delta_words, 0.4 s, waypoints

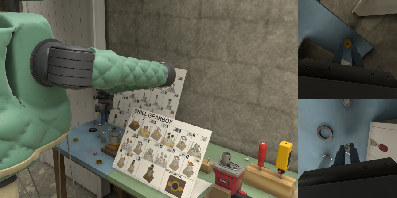R -257 711 1696, 0 100 0, 56 0 83, 15. L -219 714 1920, 0 100 0, 31 0 95, 25. Base. Camera 762, 0 32 95, 100 -1 0

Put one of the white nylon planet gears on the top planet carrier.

R right 47 up 76 near 139 cw 9 close 14 L right 1 B500500500
